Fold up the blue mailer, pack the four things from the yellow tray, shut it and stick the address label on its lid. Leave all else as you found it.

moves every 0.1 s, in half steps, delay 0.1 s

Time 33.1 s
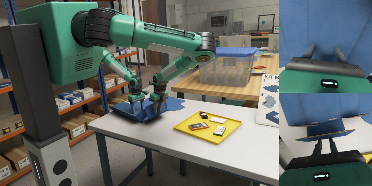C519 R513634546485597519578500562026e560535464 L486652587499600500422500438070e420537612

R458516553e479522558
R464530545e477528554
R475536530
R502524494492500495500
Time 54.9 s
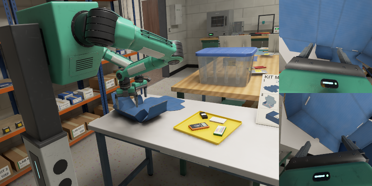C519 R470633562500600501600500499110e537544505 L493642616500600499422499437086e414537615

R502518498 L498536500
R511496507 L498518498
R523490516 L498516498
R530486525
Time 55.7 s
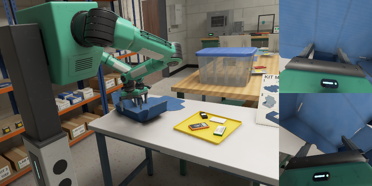C519 R477637567500600500600500498110e536544505 L493652616500600500422500437086e417543611

R509534507
R504552502
R502556500
R504546500 L496514496
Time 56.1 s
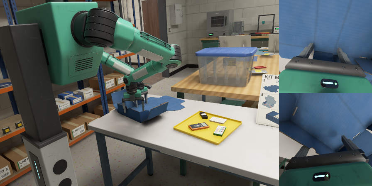C519 R480643569500600500600500498110e535548505 L493652616500600500422500437086e417543611

R506528504e488510505
R506522504
R506522502 L496510496
R506516500 L496490496
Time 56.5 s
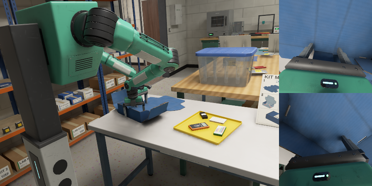C519 R480651570499600500600501498110e532551505 L493652616500600500422500437086e417543611

L494466500
L482450521496500504500
L471456534493500509500
L478474526
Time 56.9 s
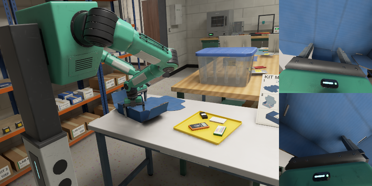C519 R480651570502600500600498498110e531552506 L491646618498600499422498437086e414540614

L491490507498500502500
L498498500
hold
hold
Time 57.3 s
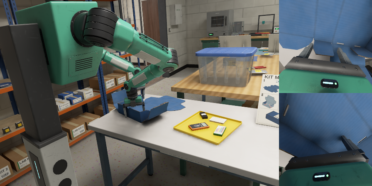C519 R480651570502600500600498498110e531552506 L488643621496600496422494437086e412538616

hold
L502500502
hold
hold
L500500500
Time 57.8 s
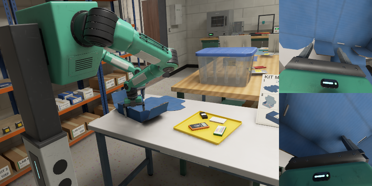C519 R480651570502600500600498498110e531552506 L488643622496600496422494437086e412538615

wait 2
L496500498e504496500
L490498495500502500500
L487492493
L483488489
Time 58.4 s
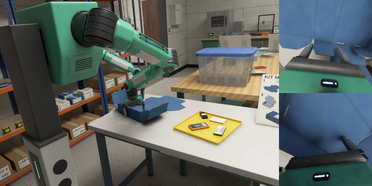C519 R480651570502600500600498498110e531552506 L487643622496600496422494438086e412538616

L481488484
L479488482
L478486480
L476482478
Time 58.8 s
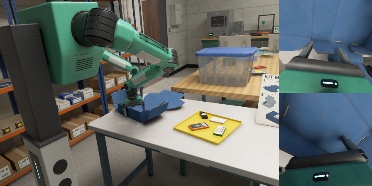C519 R480651570502600500600498498110e531552506 L484640620497600497422496438089e407534619

L472484476
L468486473
L464490471
L464494469e487490507
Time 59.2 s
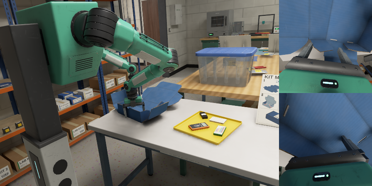C519 R480651570502600500600498499110e531552506 L481635617498600498422497438088e403531622

L460498469
L461502467496498506500
L463508467496496506500
L466512471498496506500
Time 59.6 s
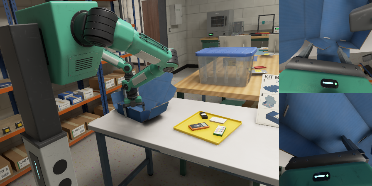C519 R480651570502600500600498499110e531551506 L474632611498600498422497437087e397528624

L468514473498496506500
L472516476496496506500
L478518478
L481520482498502504500
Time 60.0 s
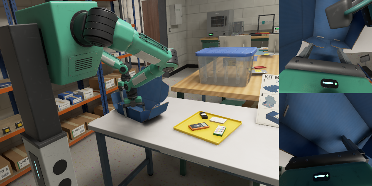C519 R480651570502600500600498499110e531552506 L468633606498600497424497435086e393528625

L489522489502502500500
L495524494502502500500
L496522496500502502500
R502512500
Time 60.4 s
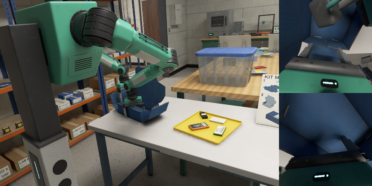C519 R480651570502600500600498499110e531552506 L467634605500600500424500435085e392528625

R500500498 L496520496
R496482496
R495444494
R493410493e532452497
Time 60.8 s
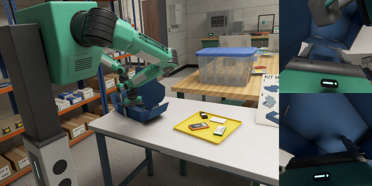C519 R480650570501600500600499498110e532551505 L467634605501600500424501435085e392528625

R495394494e534440501
R496400496e528446500 Le514508495
R498436498e516466499
hold
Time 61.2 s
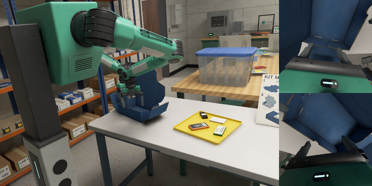C519 R479630568500600501600500497110e539540505 L467634605501600500424501435085e392528625

R500498498
hold
R500492498500500500460
R499460484500504502460
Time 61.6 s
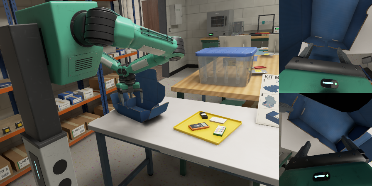C519 R479627568500600501600500498110e539539505 L467634605501600500424501435085e392527625

R503430466502510504460
R533442444505524510462
R564472429507536515500e571488389
R581494420508540519500e569496367
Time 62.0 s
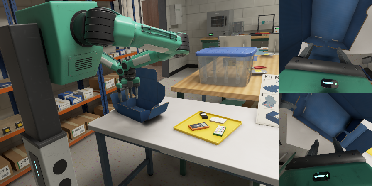C519 R481616562497600503599503489039e547534497 L467634605501600500424501435085e392527625

R585498421508540519500e560496356
R585500421508542519500e544498353
R583500423508542519500e532492352
R583500423509542517500
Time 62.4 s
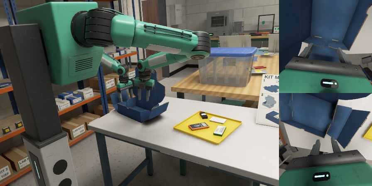C519 R499615545486598512590518460038e560533467 L467634605500600500424501435085e392528625

R584500425509542517500
R586506427506540519500
R585516437507538517500
R564542473505528512500e492502447
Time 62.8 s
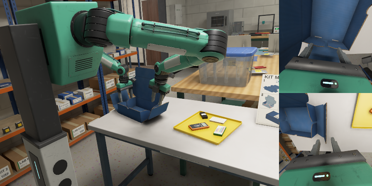C519 R520616527478594525568533434038e561530429 L467634605500600500424501435085e392528625

R539568511503516506500e495524510
R521580538502508502500e496538546
R511574541
R504546528
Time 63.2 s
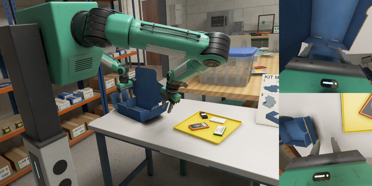C519 R528630530476592530558538428038e560536435 L467634604500600500424500435085e392527625

R501516510
hold
hold
hold
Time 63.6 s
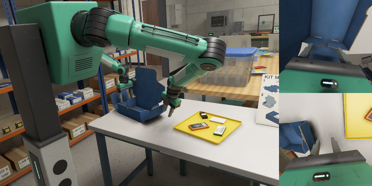C519 R529634532476592530558538428038e560537436 L467634604500600500424501435085e392527625

hold
R498500504
R498500506
R500500506
hold
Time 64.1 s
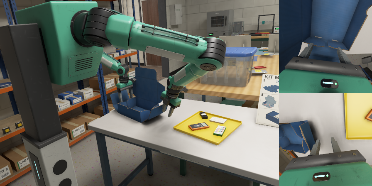C519 R528634532477593530558538428038e560537437 L467634604500600500424500435085e392527625

hold
hold
R491500513
R482500529500498498500
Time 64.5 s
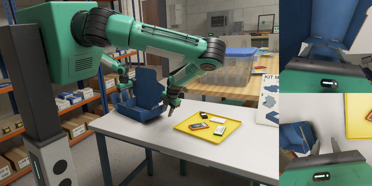C519 R528634533477593530558538428038e560538437 L467634604500600500424500435085e392527625

R466494547502500494500
R455484559507506489500
R453482554510508481500
R460484543510508477500e493520540
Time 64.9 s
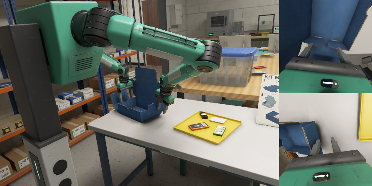C519 R520632544485593534559536428038e559542446 L467634604500600500424500435085e392527625

R464486541512510477500e489526535
R466490545516510479500e483536533
R464498545518510477500e477546532
R464504541518510475500e471554532
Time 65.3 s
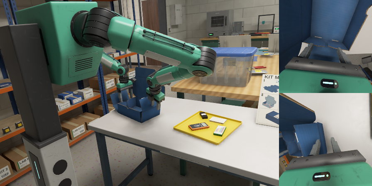C519 R513630553504589545560534427038e556549453 L467634604500600500424500435085e392528625

R469508536520510476500e468556527
R473512532520510478500e468554523
R476524526511506487500e472542524
R480538520e476532522
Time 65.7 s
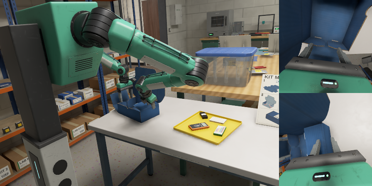C519 R508632559520581555559534427038e549559458 L467634604500600500424500435085e392528625

R487544513496500498500e480522522
R493544507492500495500e484518525
R498542502489498491500e485514531
R500540500485498489500
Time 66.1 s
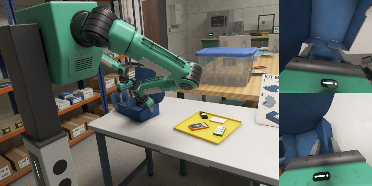C519 R505639562522582553560531426038e546563462 L467634604501600500424500435085e392528625

R500540500481500484500
R500536500479500484500
R500524500485500489500
hold
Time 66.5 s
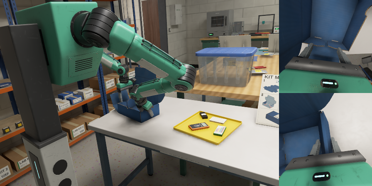C519 R505646562531585542563515424038e542566470 L467634604501600500424500435085e392528625

hold
hold
R507502491492500495461
R513504485485500489500
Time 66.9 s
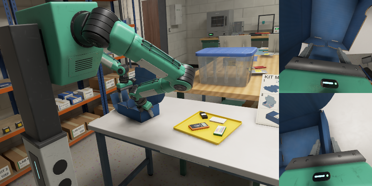C519 R506647561533586539563511423028e542566471 L467634604500600500424500435085e392528625

R511504487485500487500
R509506487487500489500
R507508489491500493500
R505508492
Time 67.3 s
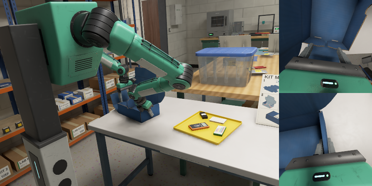C519 R507647560538586533563501423011e541565474 L467634604501600500424500436085e392528625

Re499496508
hold
hold
hold
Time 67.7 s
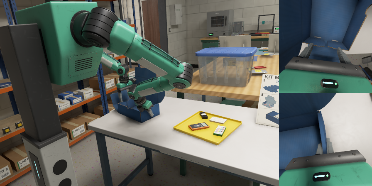C519 R508647559539586532563500422009e541564475 L467634604500600500424500436085e392528625

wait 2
R500516498498500500507
R500526498
R500530498
R502534498
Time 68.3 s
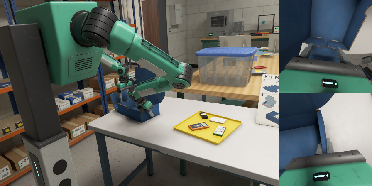C519 R507648559538587530563500422010e541565475 L467634604500600500424500436085e392528625

R504534498502498496500
R504536500
R504536500
R506536500
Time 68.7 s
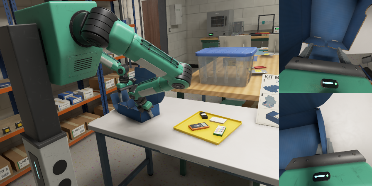C519 R507649559536588529563500422010e541565475 L467634604500600500424500436084e393528625

R506538500
hold
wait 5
R506514500507498493516
R504488500505498492500e504496498
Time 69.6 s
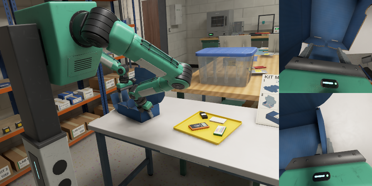C519 R507649559536589529563500422009e541565475 L467634604500600500424500436084e393528625

R500454498498500502500e518476501
R492422495491500513500e530456500
R489406493482500523500
R489410493480500524500
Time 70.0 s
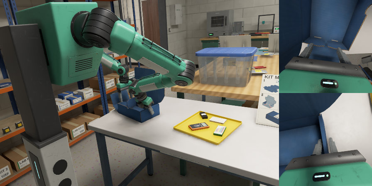C519 R507640558532591525563500422025e544560475 L467634604500600500424500436084e392528625

R494442498487500517500
R496480500
hold
hold
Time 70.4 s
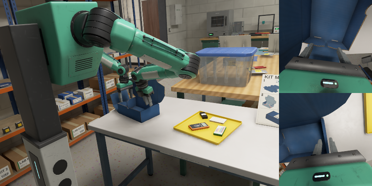C519 R505628557520597516563500422025e548554475 L467634604500600500424500436084e392528625

hold
R500500500
hold
R502502498
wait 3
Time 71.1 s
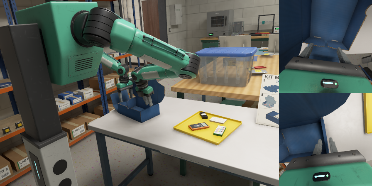C519 R505628557520597516563500422025e548554475 L467634604500600500424500436084e392528625

R505502484489500513500
R512506473480500524500 L494516498
R512514479484500519500 L494504498
R503522490e500502498 L494484498
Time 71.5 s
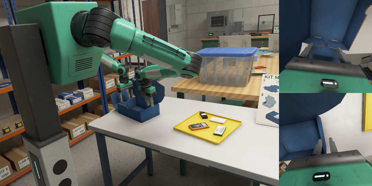C519 R507629554510599508563500422025e549553473 L467634604500600500424500436084e392528625

R498526498e496506504 L489444493
R496522498500500500500e494508503 L483408491498496502500
R498520496 L470410504494478502500
L460434521488460501500
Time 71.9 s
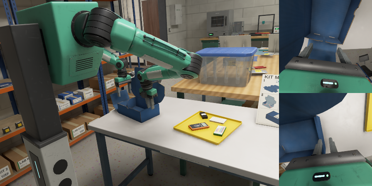C519 R507632554508599507563500423025e549554472 L464621603499600498425498434086e388521627

R498520496 L455464534486448501500e431482508
L456486543484442503500
L458498543484442503500
L458500543484442501500
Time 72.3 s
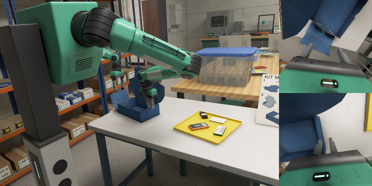C519 R507632554508599507563501423024e549554472 L454614612501599486461488409086e371517629

L459498541484442501500
L458498543486442503500e448500496
L460498545486442503500e450500494
L462498543484444501500e449502492
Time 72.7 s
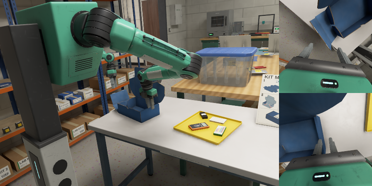C519 R507632554508599507563501423024e549554472 L446614620507597478498478402086e361518628

L460500543484444501500e452500492
L462502545486442501500
L468512546486442501500
L478526542486446501500
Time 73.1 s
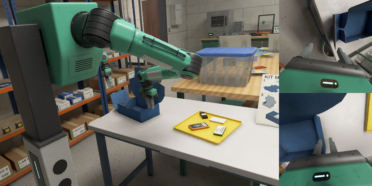C519 R507632554508599507563501423024e550554472 L438615630517594472539467414086e350518626

L502552528490462501500
L525572516494480500500
L540584503498492500500e568546506
L542578499
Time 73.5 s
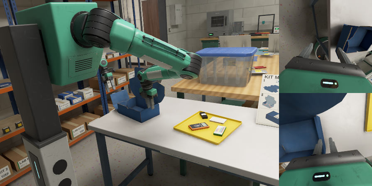C519 R507632554508599507563501423024e550554472 L439627636524592470559462429086e351524626

L526548498
L508516497
hold
L500498498
